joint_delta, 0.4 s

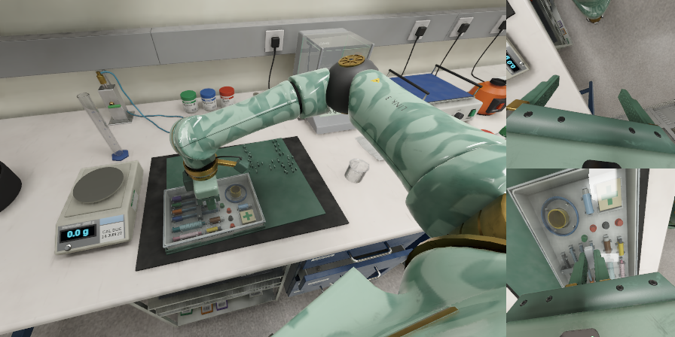R joints 97 31 -104 104 112 -90 27, 463 -117 56, 0 0 -100, -96 29 0, 14. L joints 147 86 -120 128 -122 128 -148, 339 382 238, 0 -1 -100, -57 82 0, 110. Torso joints 299. Base. Camera 146 -43 509, 58 -37 -73, -54 -84 0

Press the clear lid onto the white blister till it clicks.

R495502500499497505495515 L500498501498501500500500 B500500500
